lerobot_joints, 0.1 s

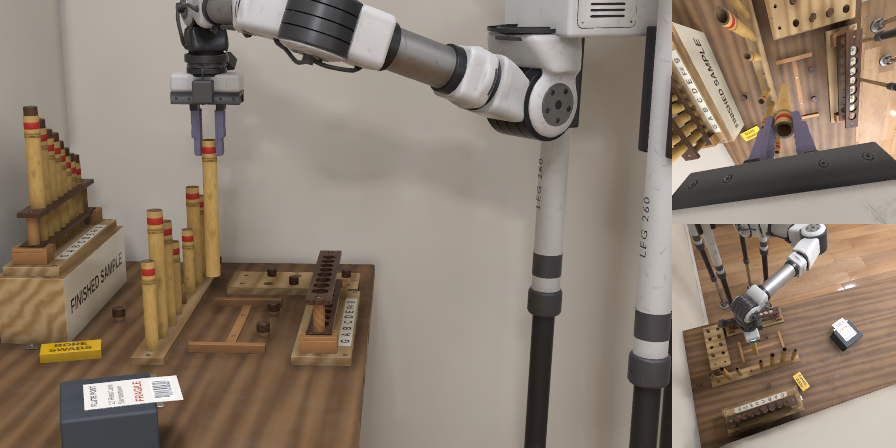R joints -18 109 88 98 71 89 29, 668 -282 1044, 0 -1 -100, -94 33 -1, 23. Torso joints 655. Base. Camera 898 1299 1308, -26 -93 -24, -96 27 -1
{"j1.pos": -17.8, "j2.pos": 109.4, "j3.pos": 87.6, "j4.pos": 97.6, "j5.pos": 70.6, "j6.pos": 89.1, "j7.pos": 29.2, "grip.pos": 21, "t1.pos": 655.3, "forward.pos": 0.0, "left.pos": 0.0, "turn_left.pos": 0.0}

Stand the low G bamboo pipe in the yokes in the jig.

{"j1.pos": -26.2, "j2.pos": 109.7, "j3.pos": 82.9, "j4.pos": 107.5, "j5.pos": 68.9, "j6.pos": 90.2, "j7.pos": 26.7, "grip.pos": 18, "t1.pos": 655.7, "forward.pos": 0.0, "left.pos": 0.2, "turn_left.pos": 0.0}
